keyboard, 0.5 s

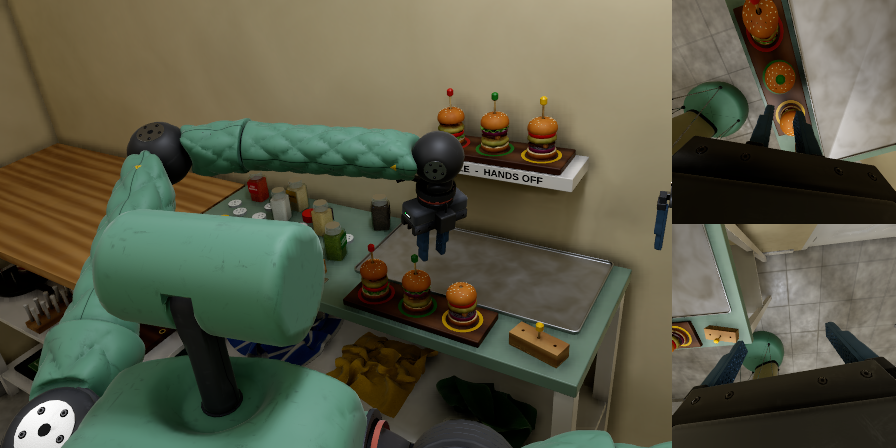R 503 580 824, 0 100 0, 89 0 -45, 110. L 103 649 999, -7 99 16, 90 0 43, 28. Camera 817, -6 49 87, 99 12 0

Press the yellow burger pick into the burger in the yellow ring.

R> w1 L> d78 f37 s67 x5
